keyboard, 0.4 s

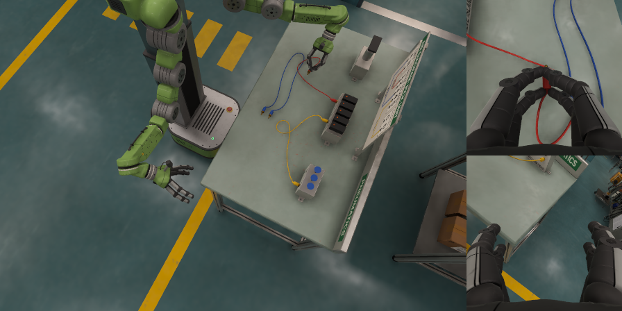R -192 1230 294, 83 53 -16, 10 -43 -90, 126, tips 18 -74 147, 18 74 147, -18 74 147, -18 -74 147. L 389 1298 907, -34 77 -54, -85 0 53, 0, tips 18 2 146, 18 -6 149, -18 -4 146, -18 14 146. Base. Camera 1361, -1 95 32, 100 1 0

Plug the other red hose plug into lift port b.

L> d1 r8 w1
